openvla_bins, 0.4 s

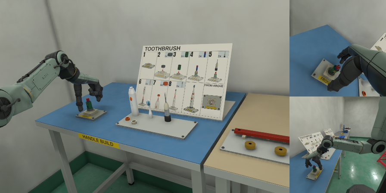R -253 25 1102, 14 91 39, 53 -40 75, 93, tips 19 -3 149, 28 119 151, 7 99 148, -13 49 76. Camera 445, -13 -93 -35

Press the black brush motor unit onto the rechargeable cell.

128 128 128 128 128 128 255 131 124 127 129 128 129 128 136 128 128 127 130
